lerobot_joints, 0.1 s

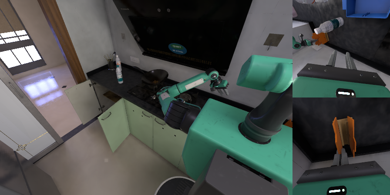R joints 77 35 -80 46 78 -71 11, 821 -406 943, 23 1 -97, -1 100 1, 4. L joints 55 39 -42 107 -104 79 -137, 633 126 1103, 31 -58 -75, 24 81 -53, 30. Torso joints 701. Base. Camera -317 104 1687, 59 51 -63, 63 -77 -3
{"right_j1.pos": 76.9, "right_j2.pos": 34.6, "right_j3.pos": -79.6, "right_j4.pos": 46.5, "right_j5.pos": 78.0, "right_j6.pos": -71.0, "right_j7.pos": 11.5, "right_grip.pos": 3, "left_j1.pos": 55.1, "left_j2.pos": 38.6, "left_j3.pos": -41.8, "left_j4.pos": 106.6, "left_j5.pos": -104.1, "left_j6.pos": 78.5, "left_j7.pos": -136.7, "left_grip.pos": 27, "t1.pos": 701.0, "forward.pos": 0.0, "left.pos": 0.0, "turn_left.pos": 0.0}

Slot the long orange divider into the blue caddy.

{"right_j1.pos": 81.4, "right_j2.pos": 36.2, "right_j3.pos": -80.3, "right_j4.pos": 49.8, "right_j5.pos": 79.2, "right_j6.pos": -75.5, "right_j7.pos": 13.0, "right_grip.pos": 0, "left_j1.pos": 55.1, "left_j2.pos": 38.6, "left_j3.pos": -41.8, "left_j4.pos": 106.6, "left_j5.pos": -104.1, "left_j6.pos": 78.5, "left_j7.pos": -136.7, "left_grip.pos": 27, "t1.pos": 701.0, "forward.pos": 0.0, "left.pos": -0.1, "turn_left.pos": 0.0}
